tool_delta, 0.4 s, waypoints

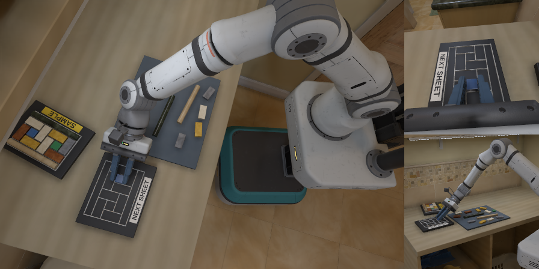R -103 696 109, -20 63 -75, -97 0 26, 22. Camera 733, 15 94 32, 99 -16 0

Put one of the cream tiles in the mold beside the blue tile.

R503500498500500500513
